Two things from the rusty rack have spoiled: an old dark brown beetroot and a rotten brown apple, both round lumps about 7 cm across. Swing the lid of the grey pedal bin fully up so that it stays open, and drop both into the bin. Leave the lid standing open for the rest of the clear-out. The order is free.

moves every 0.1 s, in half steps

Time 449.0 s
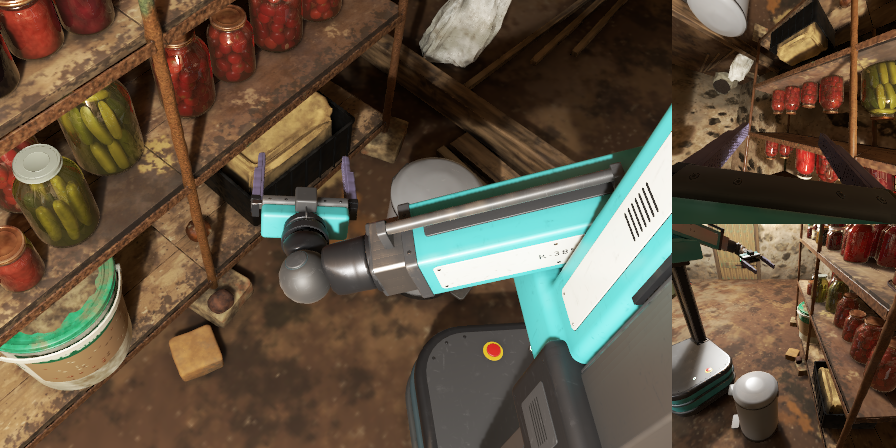C557 R496724426498529596400494500128e520694360

R500500500500500500460
R512502510492504499460
R530506524481512497460
R550508541469522494500
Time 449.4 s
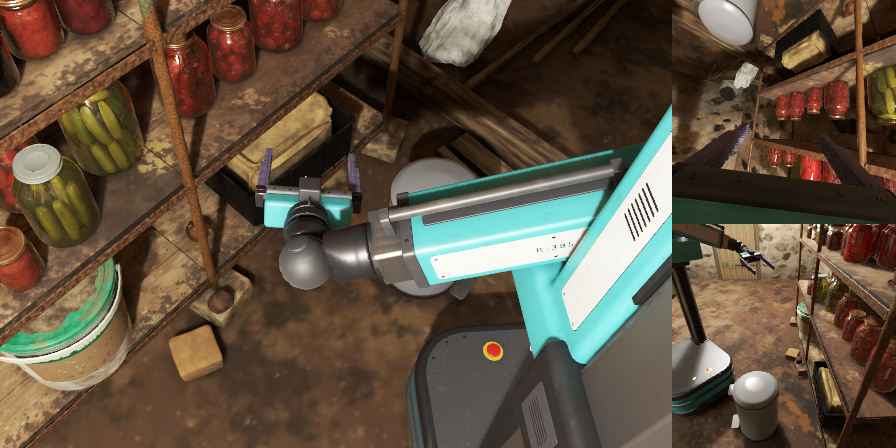C557 R500725430504537593400496506128e520691363

R566510553459530494500
R577512562453534497500
R586512565453538497460
R588510562453538499460
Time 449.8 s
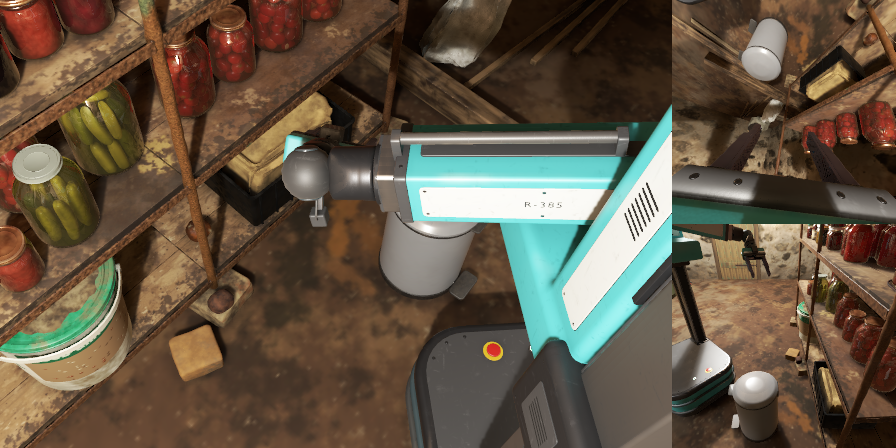C557 R516727442527565571405505531075e521677384

R585508559456538502460
R585506555458538506460
R584504551461536508460
R583502547463534509476
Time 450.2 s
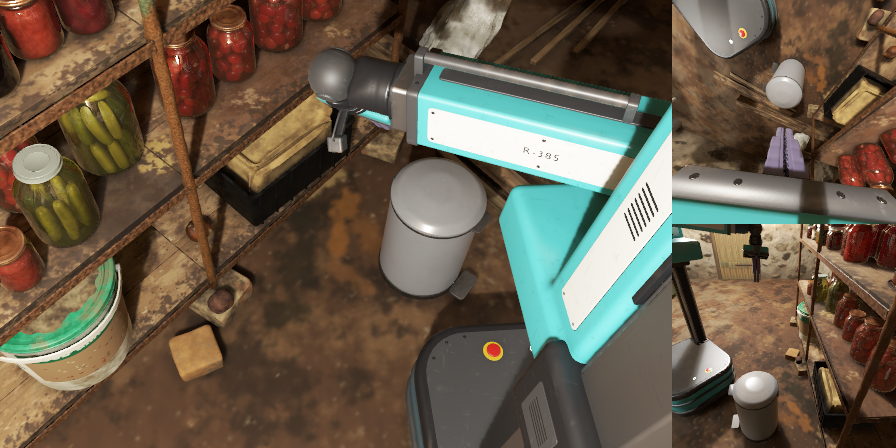C557 R534728453537584539416513552000e528667411

R581502543465532511500
R578502539465532513500
R576500536466530517500
R576498534468528519500
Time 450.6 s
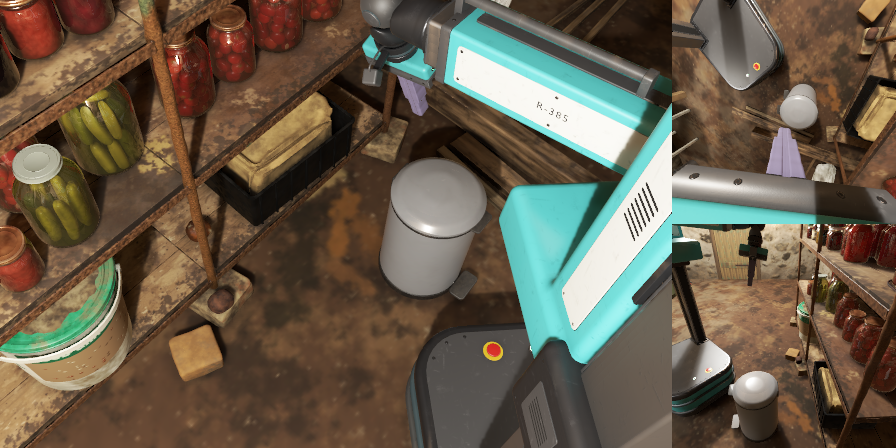C557 R551728461532594508427519566000e544661436

R573498530471528520500
R571498528473528524500
R570496526475526526500
R570496524478526527500
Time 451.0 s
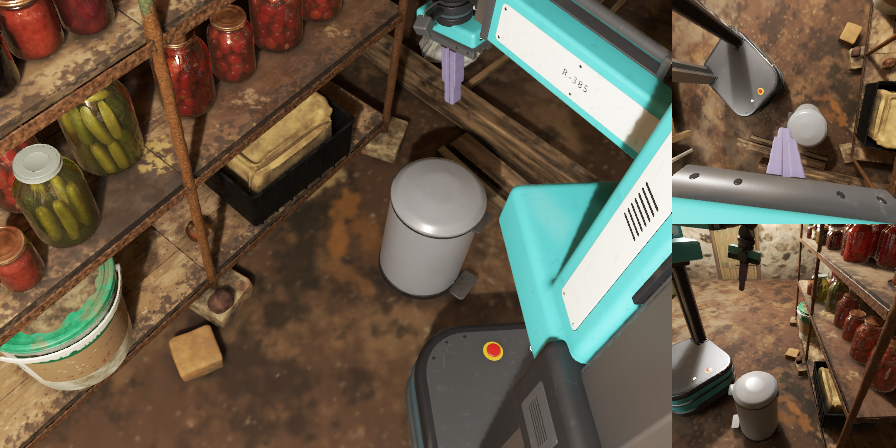C557 R566728467513598484438521575000e566658455

R570496522478526527500
R570494522480526529500
R572494522484526531500
R574492522486526530500
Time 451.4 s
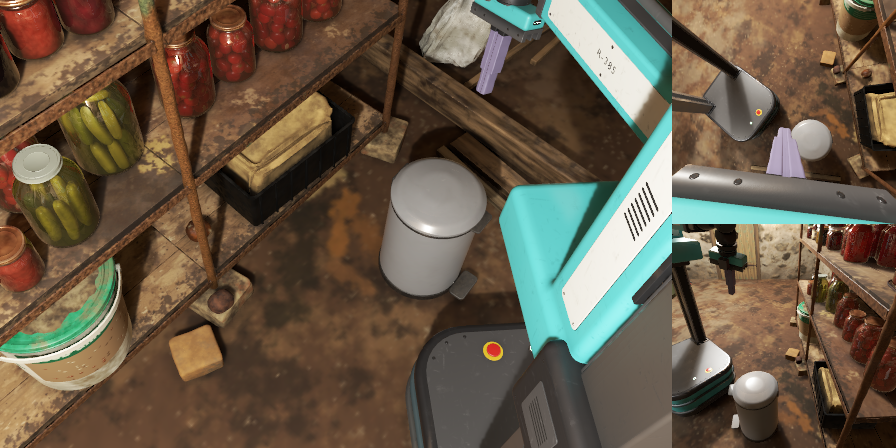C557 R581727471487595471448519584000e593658467

R576492520488526532500
R578492521490526532500
R579490519494526531500
R581490519496526531500
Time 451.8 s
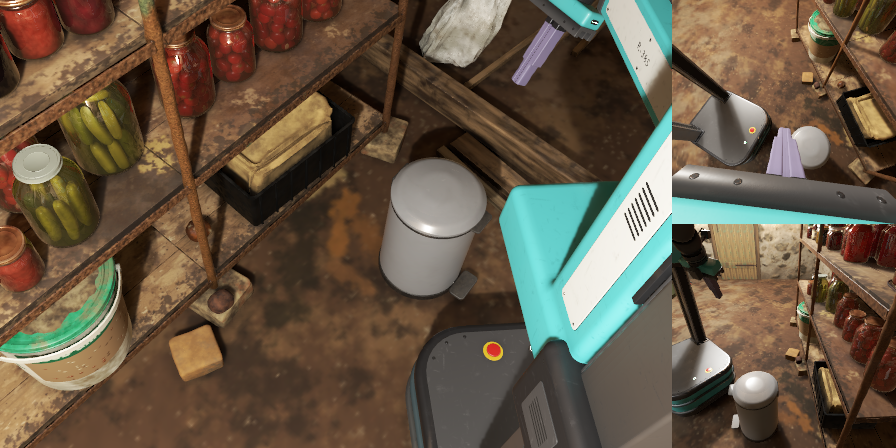C557 R597725476459586471462513591000e622661471

R583490518498526531500
R587488518500526530500
R589488518502528530500
R585488516504526530500
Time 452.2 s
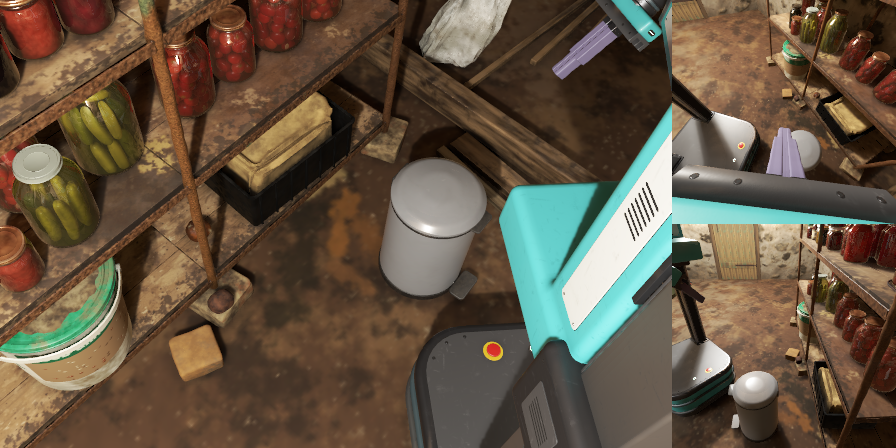C557 R614722479438576480476506597000e651666469

R577490515504522526500
R561492514503516520500
R544494508502512514500
R523496503501506508500
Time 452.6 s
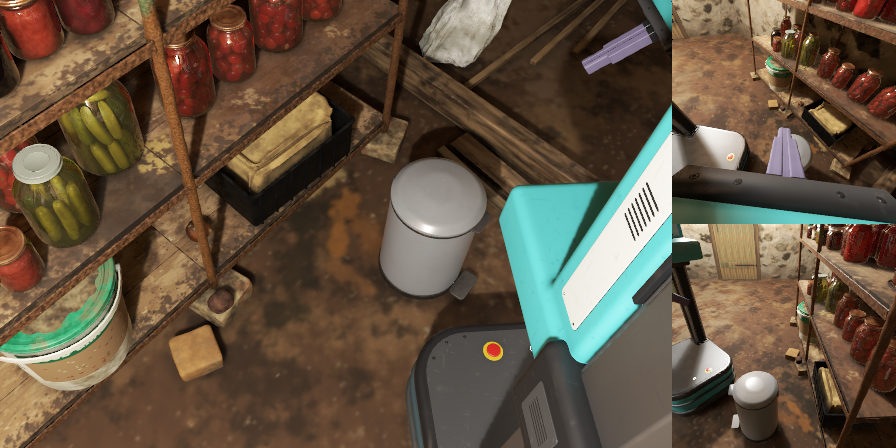C557 R628720481424564492489500599000e669671465

R508498501
hold
hold
hold
R500502500
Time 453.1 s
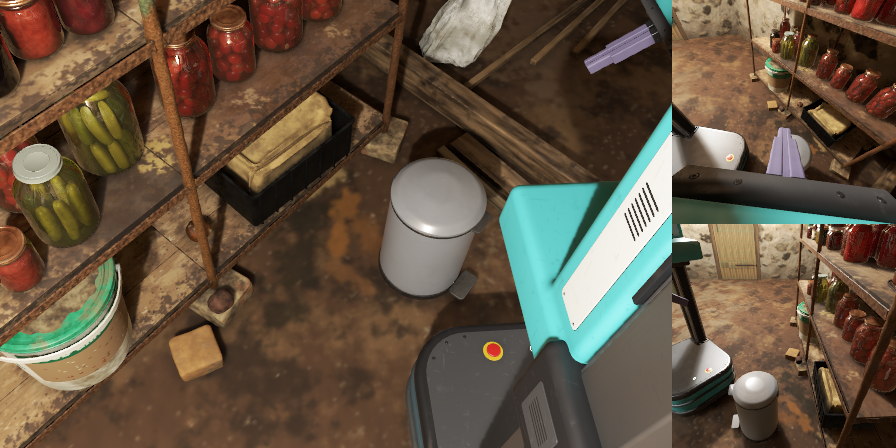C557 R628720481424564492489500599000e671671465

R500508500e498508500
R500516500e500516500
R500524500e500526498
R498532500e498534498
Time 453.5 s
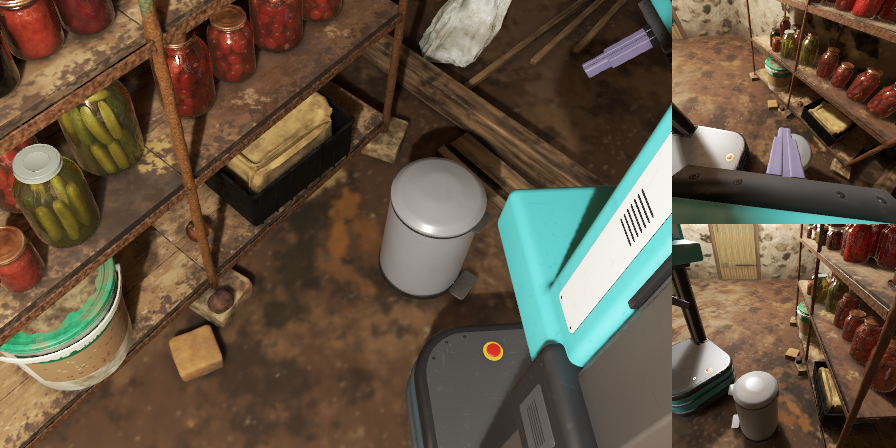C557 R628724481424564492489500599000e671674465

R500542502e500542500
R500546502e500544500
R500532500e500532498
R500532498e500532498
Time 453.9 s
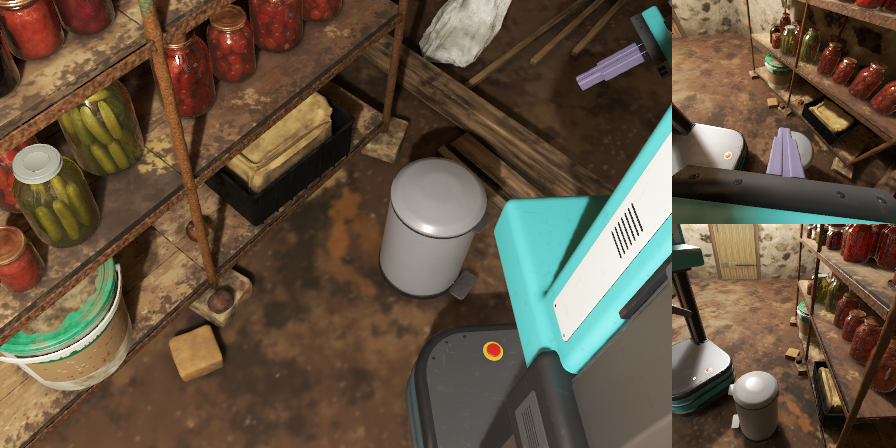C557 R628732481424564492489500599000e671682465

R500534500e500536498
R500534500e500534498
R500520500e500520498
R500512500e500514498
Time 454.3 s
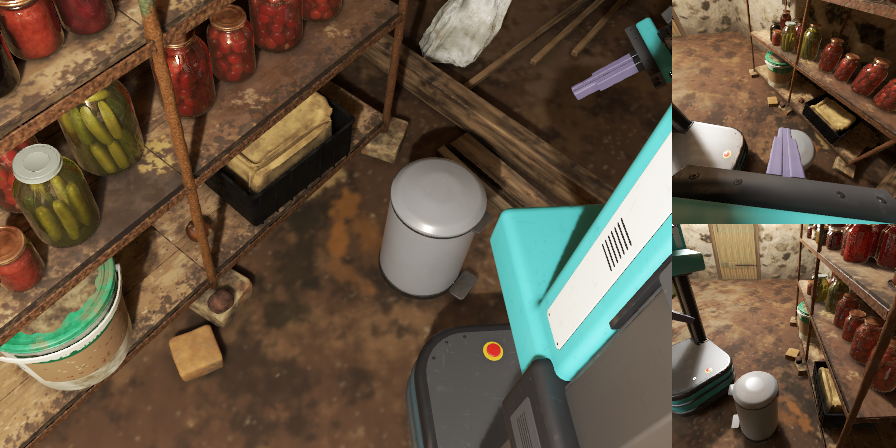C557 R628738481424564492489500599000e671688465

R500518500e500520498
R500526500e500528498
R500528500e500530498
R500528500e500530498
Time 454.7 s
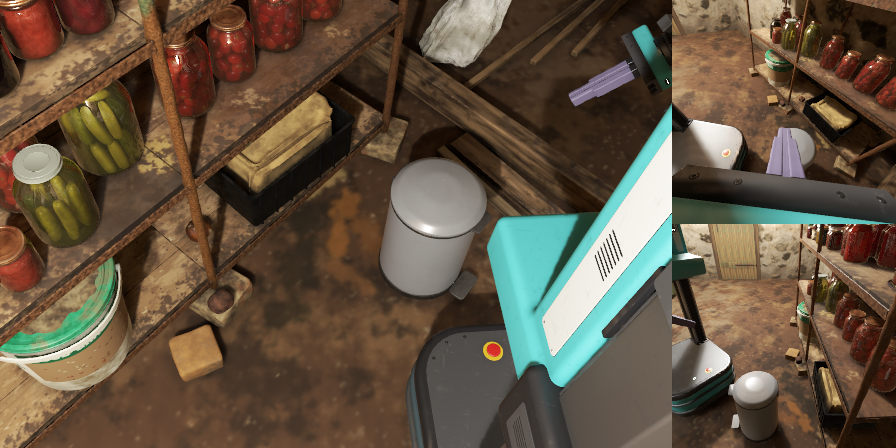C557 R628743481424564492489500599000e671693465

R500530500e500530498
Re500520498
R500518500e500520498
R500524500e500526498
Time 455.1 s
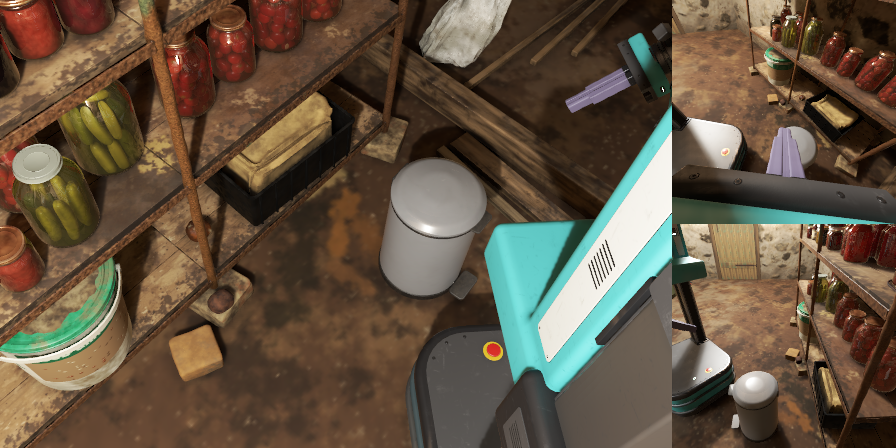C557 R628748481424564492489500599000e671698465

R500526500e500528500
R500534502e500536500
R500540500e500542500
R500544500e500544498
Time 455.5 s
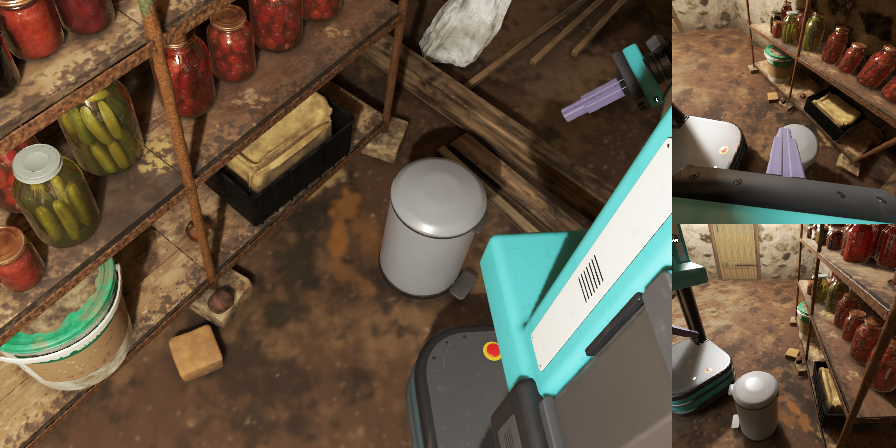C557 R628754481424564492489500599000e671705465

R500532500e500532498
R500520500e500522498
R500526500e500528498
R500534500e500536498
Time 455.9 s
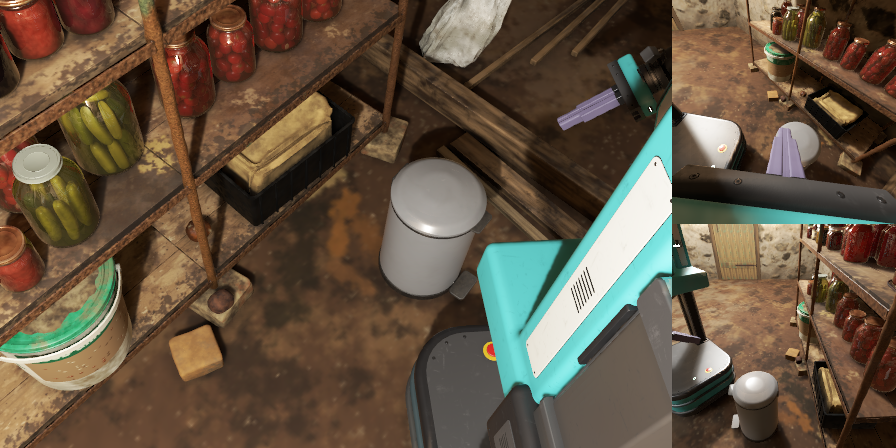C557 R628761481424564492489500599000e671712465

R500534500e500534500
R500534500e500536498
R500538500e500540498
R500538500e500540498
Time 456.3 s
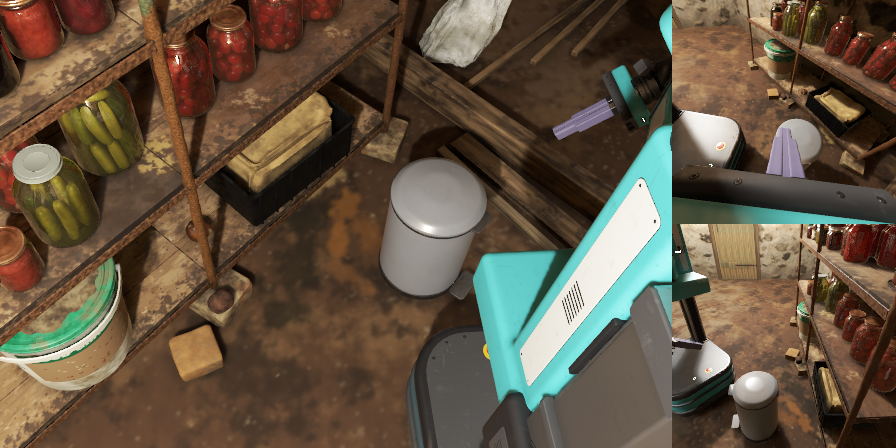C557 R628769481424564492489500599000e671719465

R500538500e500538500
R500538500e500540498
R500540500e500540500
R500540500e500540500
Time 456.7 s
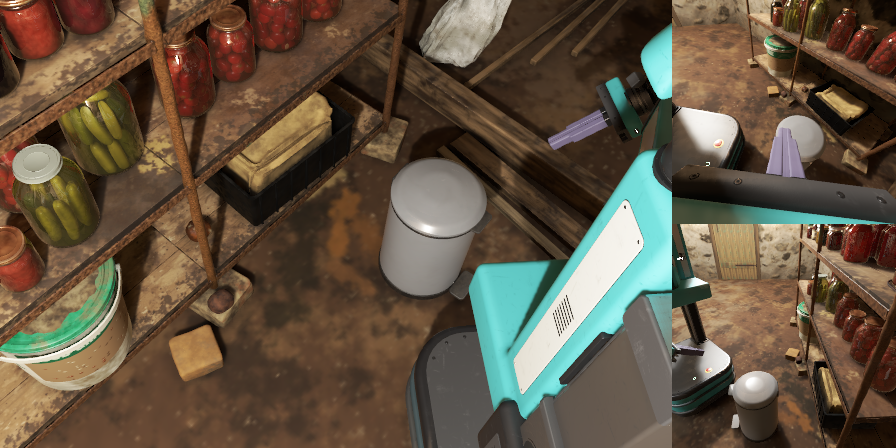C557 R628777481424564492489500599000e671728465

R500540502e498542500
R500540502e498542500
R498538500e498540498
R500534500e500536498
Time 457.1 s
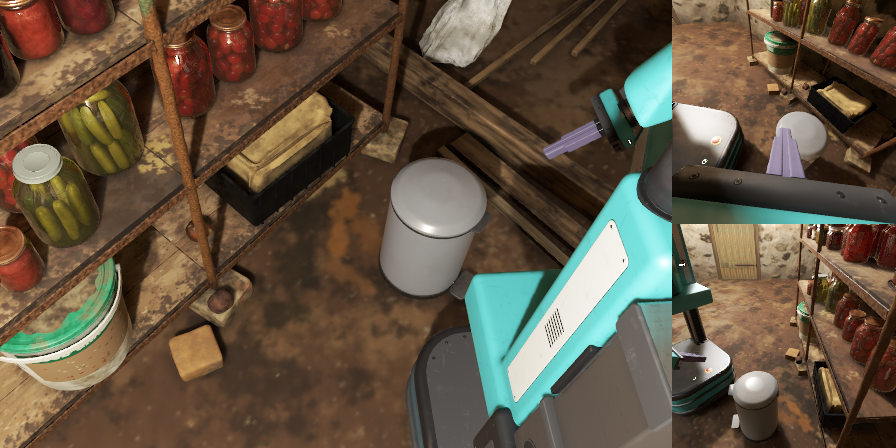C557 R628786481424564492489500599000e671736465

R500526500e500528498
R500516500e500518498
hold
hold
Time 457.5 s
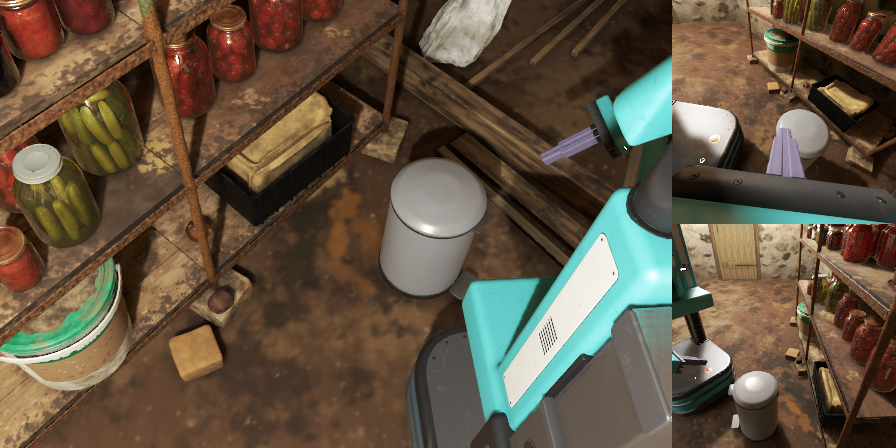C557 R628789481424564492489501599000e671740465

hold
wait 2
R500502500
R500508500e500510498
R500518500
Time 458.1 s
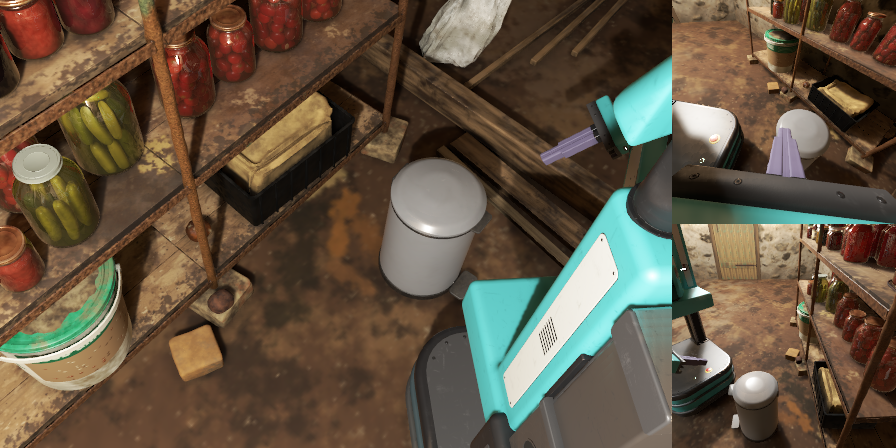C557 R628790481424564492489500599000e671741465

R500526500e500526500
R500534500e500534500
R500544500e502544498
R500540500e502538500
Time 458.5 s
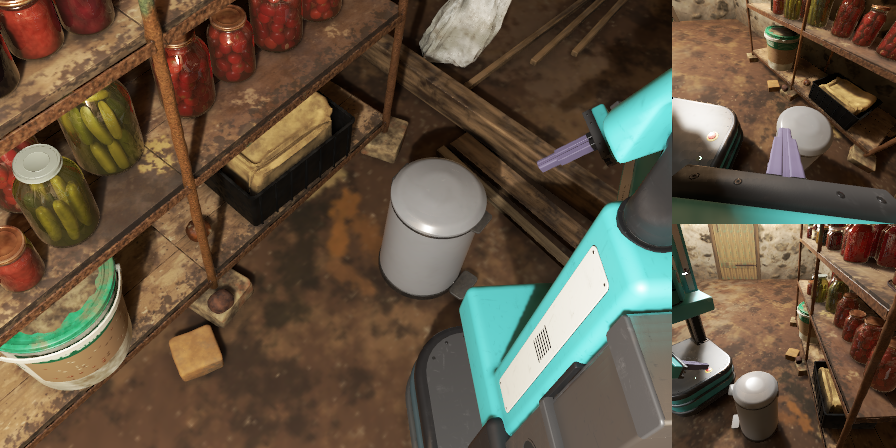C557 R628797481424564492489500599000e671748465

R500534500e502534500
R500538500e500540498
R500540500e500540500
R500538500e500538500
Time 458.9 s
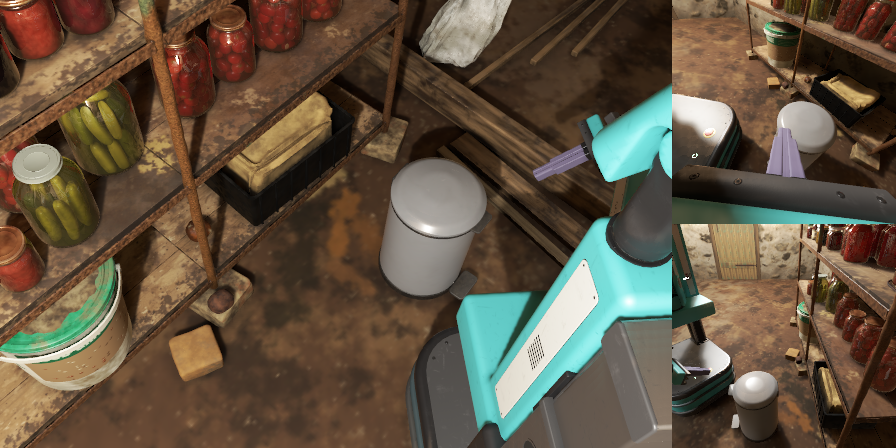C557 R628805481424564492489500599000e671756465

R500538500e500540498
R500542500e500542498
R500528500e500528498
R500516500e500518498
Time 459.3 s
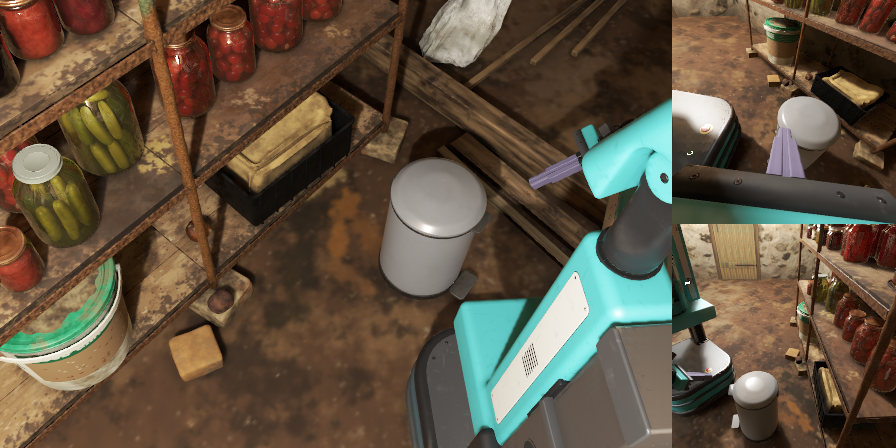C557 R628813481424564492489501599000e671763465

R500522500e500526498
R500538500e500540498
R500538500e500540500
R500540500e500540500
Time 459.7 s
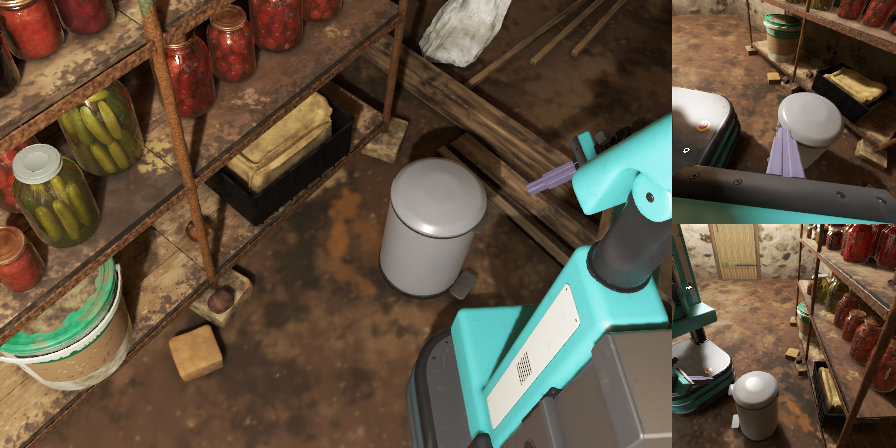C557 R628819481424564492489500599000e671770465

R500540500e500542498
R500540502e498542500
R500542500e500542500
R500542500e500542498
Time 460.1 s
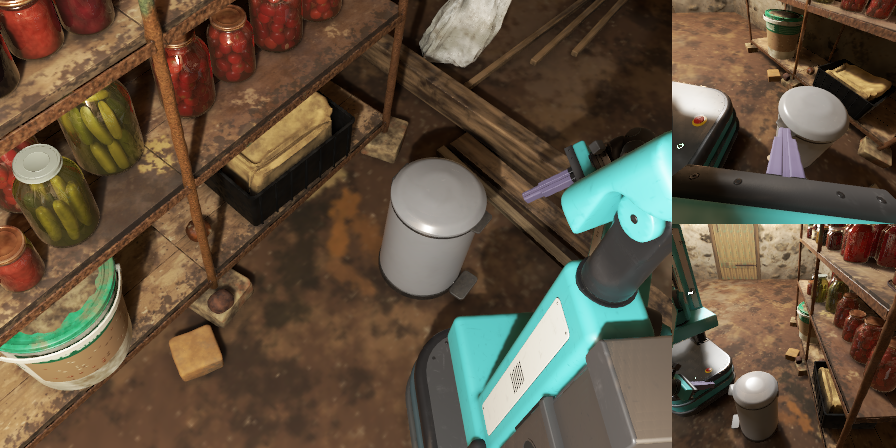C557 R628828481424564491489500599000e671778465

R500530500e498532498
R500530500e500530498
R500524500e500526498
R500528500e500530498
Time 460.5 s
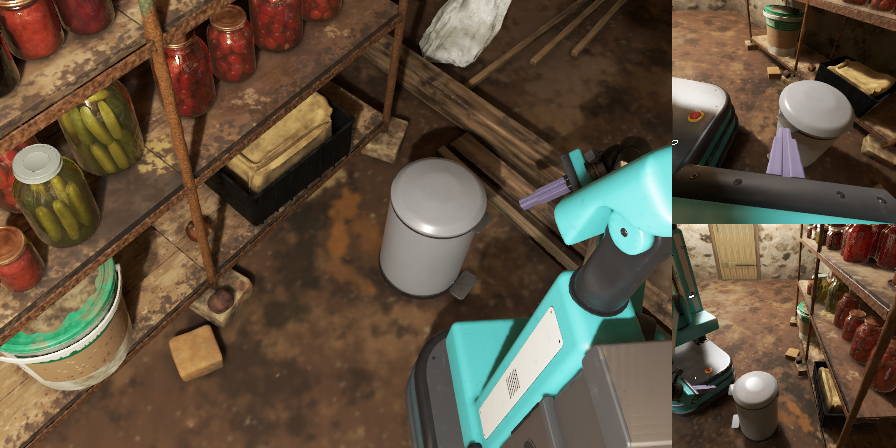C557 R628834481424564492489500599000e671785465

R500536500e500538498
R500536500e500536498
R500522500e500522498
R500512500e500514498
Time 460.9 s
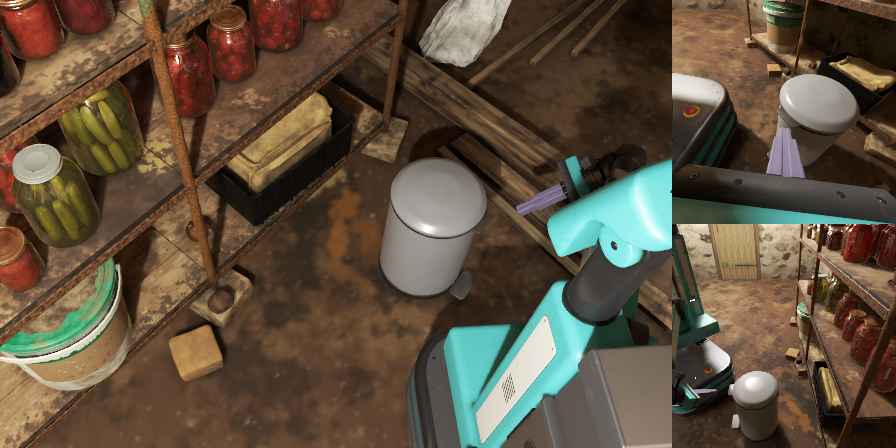C557 R628841481424564492489500599000e671791465

R500520500e500522498
R500530500e500532498
R500532500e500534500
R500538500e500538498
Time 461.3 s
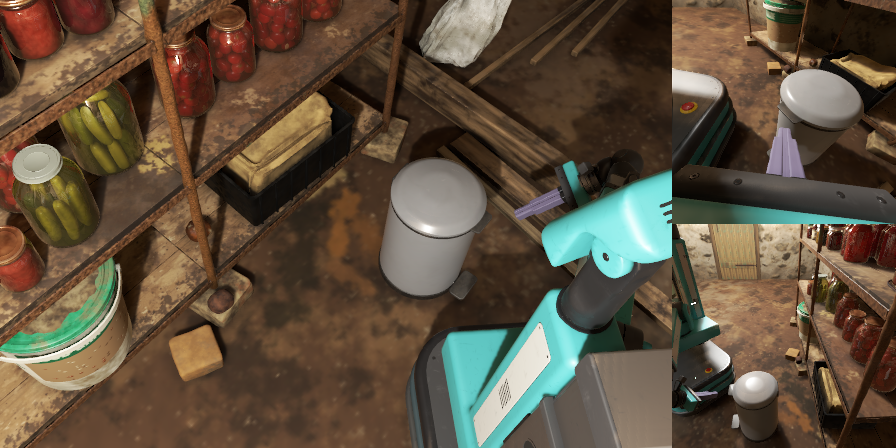C557 R628846481424564492489500599000e671796465

Re500524498
R500512500e500514498
R500518500e498522498
R500534500e500536498
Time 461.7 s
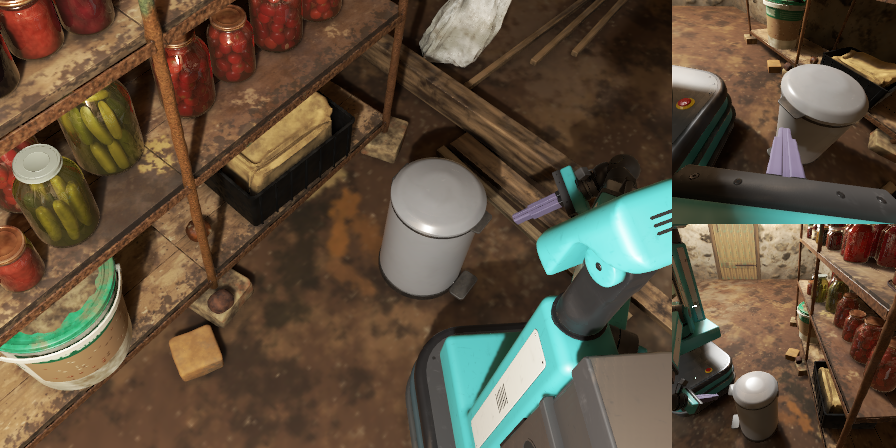C557 R628851481424564492489500599000e671801465

R500536500e500538500
R500532502e500534500
R500524500e500528498
R500516500
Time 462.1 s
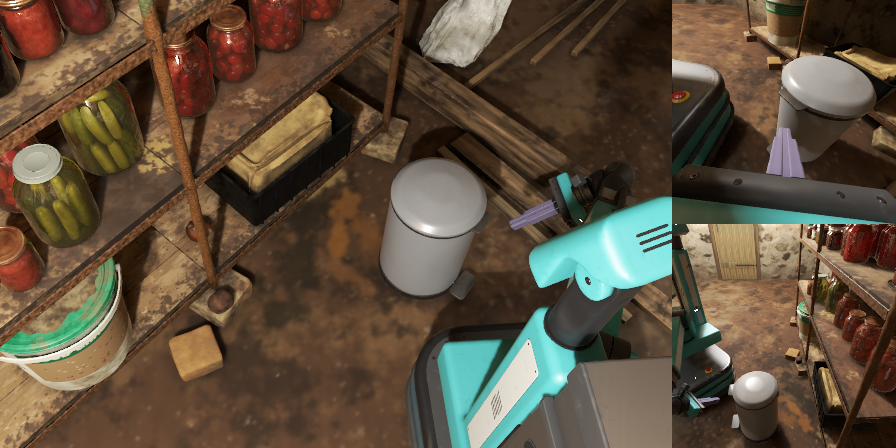C557 R628857481424564491489500599000e671808465

R500508500
hold
hold
hold
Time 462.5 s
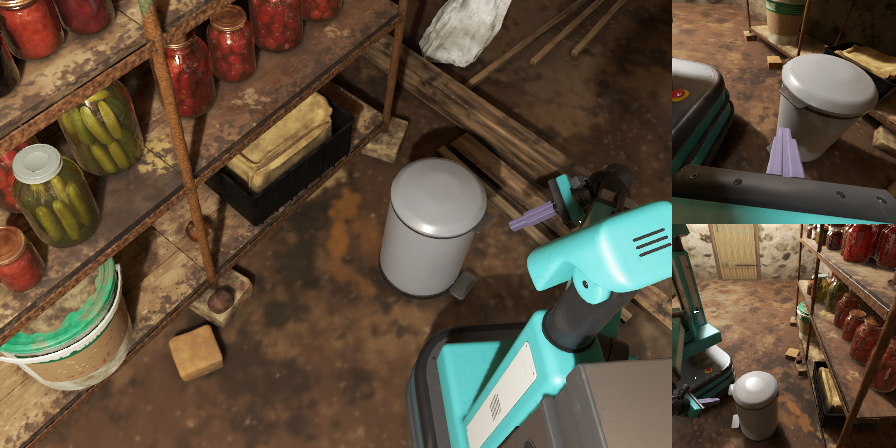C557 R628858481424564492489500599000e671809465

R478514501500494502500
R456526502501490504500
R448530503500490502500
R454526503500492502500
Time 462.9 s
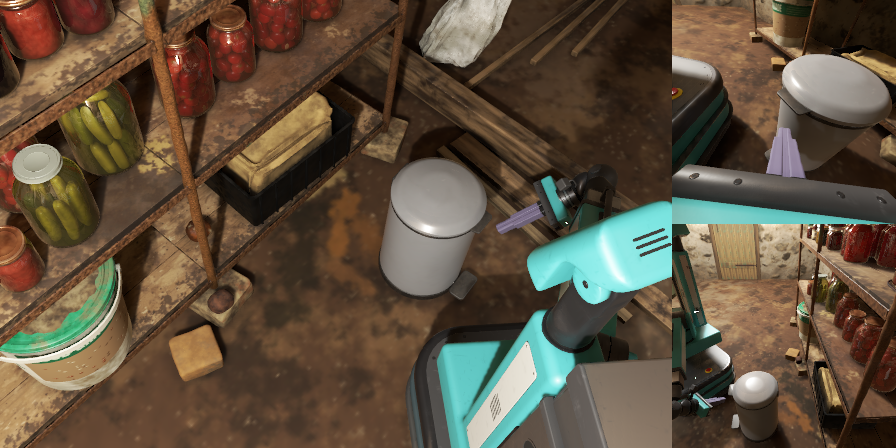C557 R620863482423563487483500599000e665813468

R460520500500494502500
R465512497
R471504496
R477498497
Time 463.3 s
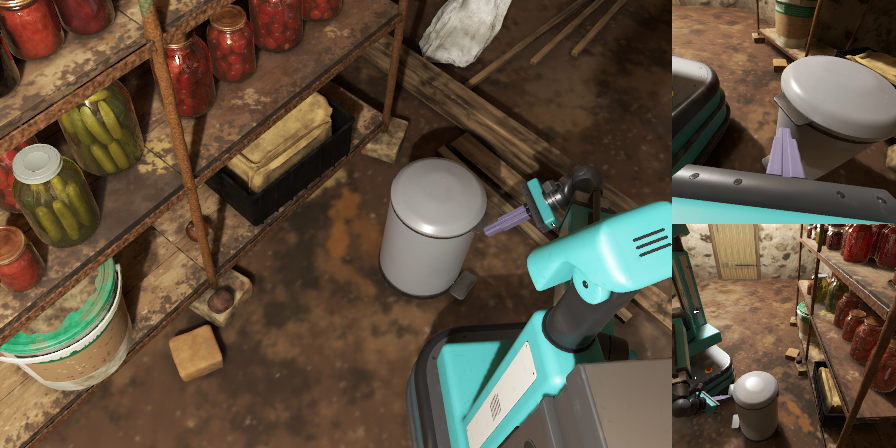C557 R613865481423562485481500598000e659816469

R488486498
R496472499
R500460500
R500452500
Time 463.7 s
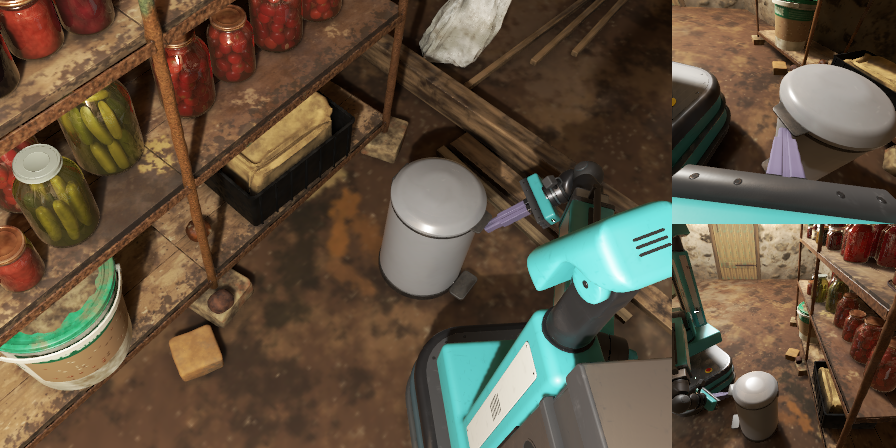C557 R612859481423563486481500598000e658811468

R496438503500502498500
R491426507500504498500
R482414513502504498500
R474406518502504500500
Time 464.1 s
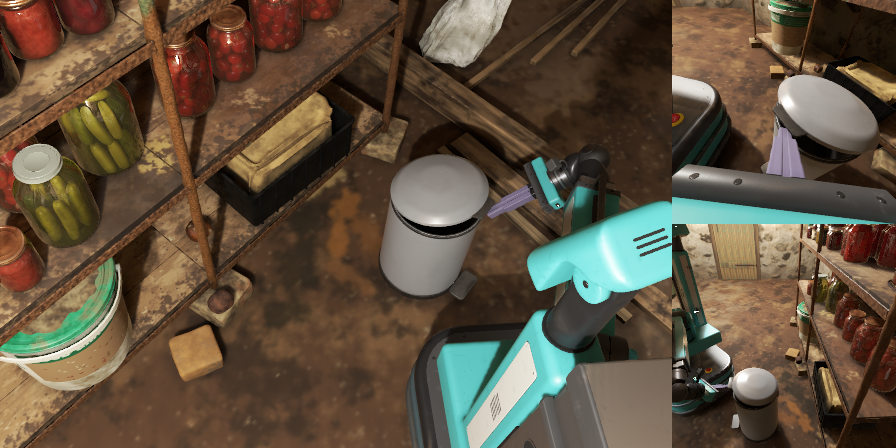C557 R610843483425564488484500599000e656798468

R467402523500506500500
R462404528500506498500
R454404533500506498500
R449408538500506500500
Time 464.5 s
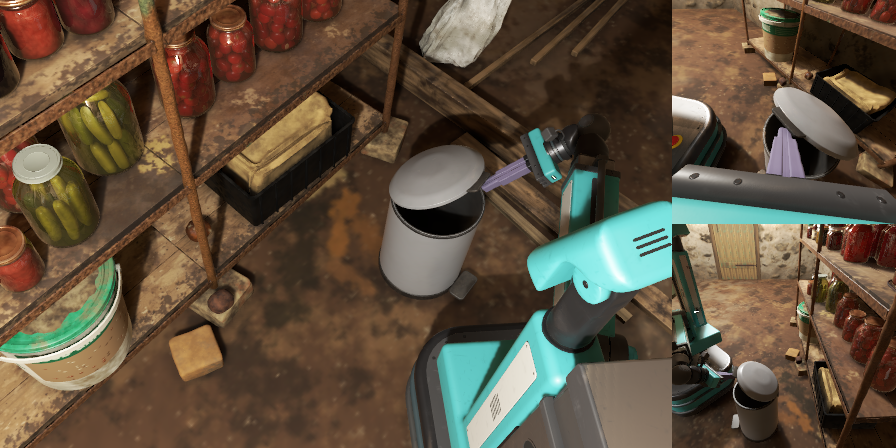C557 R602822489425566491488500599000e649781470

R445414540500504500500
R440420545500504500500
R434428550500506498500
R431436552502506498500
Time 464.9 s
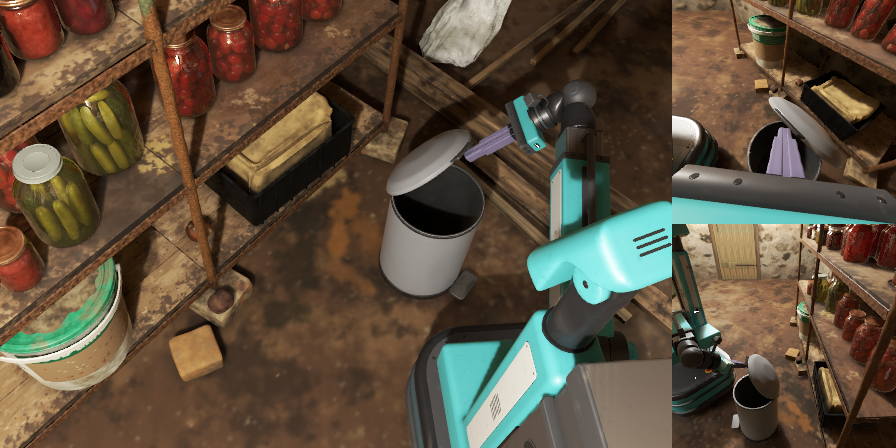C557 R589806499426567493491500600000e639766478

R427444555502506500500
R425452555500506500500
R429462553500506500500
R434472550500504500500
